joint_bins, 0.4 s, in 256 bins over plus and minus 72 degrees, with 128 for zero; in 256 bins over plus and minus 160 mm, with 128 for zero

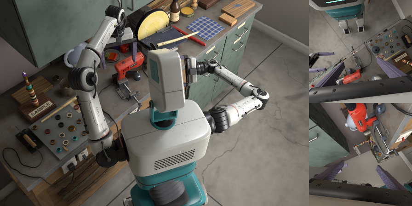R joints 44 69 -49 99 -15 60 -149, 452 -159 203, 9 100 0, -53 5 -85, 128. L joints 151 6 -128 63 -27 101 -138, 434 74 378, 0 0 -100, 0 100 0, 128. Torso joints 350. Base. Camera -634 314 1436, 58 -23 -78, -34 -94 2

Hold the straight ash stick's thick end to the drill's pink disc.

126 127 130 128 126 128 117 175 127 134 131 138 121 122 142 175 128 128 128 128
